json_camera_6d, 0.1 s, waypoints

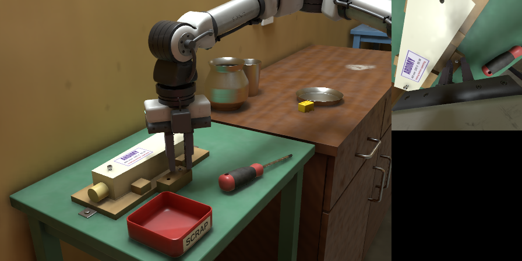R -29 59 782, 3 92 39, 98 -11 18, 20. Base. Camera 1179, -3 -92 -39
{"arm": {"position": [-0.029, 0.059, 0.782], "rotation": [-0.211, -0.371, 0.904, 0.977, -0.113, 0.182], "gripper": 0.020}, "base": [0.000, 0.000, 0.000]}

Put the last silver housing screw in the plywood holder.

{"arm": {"position": [-0.037, 0.033, 0.769], "rotation": [-0.216, -0.371, 0.903, 0.976, -0.115, 0.186], "gripper": 0.020}, "base": [0.000, 0.001, -0.001]}
